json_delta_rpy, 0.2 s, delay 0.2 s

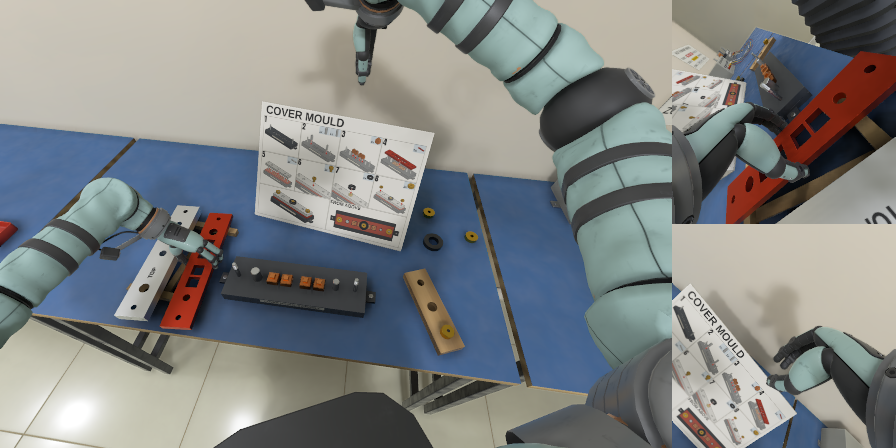R 600 -210 372, 3 -1 -100, 92 -39 3, 18, tips 12 24 105, 20 55 106, 5 55 106. L 524 162 29, 0 -3 -100, 32 95 -3, 53, tips 13 -5 105, 20 -71 105, 5 -71 105. Base. Head -16 45. Camera 129 -22 580, 60 -19 -78, -27 -96 3

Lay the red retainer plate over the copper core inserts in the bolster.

{"left": {"position": {"x": 0.5, "y": 0.3, "z": 16.1}, "grip": 0.47}}
